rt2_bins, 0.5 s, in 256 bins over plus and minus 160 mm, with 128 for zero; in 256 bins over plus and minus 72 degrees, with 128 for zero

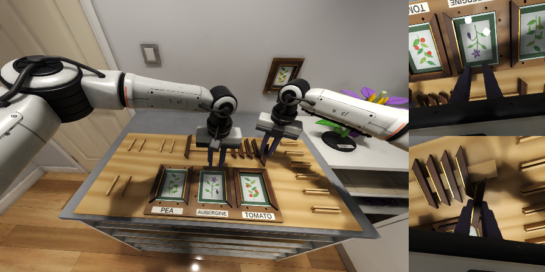R 521 -227 75, 1 0 -100, -39 -92 0, 19. L 448 -25 80, 0 0 -100, 1 100 0, 25. Base. Head 3 43. Camera 153 4 501, 73 3 -68, 4 -100 0

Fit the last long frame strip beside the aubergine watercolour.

0 43 157 130 128 128 62 240 197 189 129 128 128 128 206 128 128 128 128 128
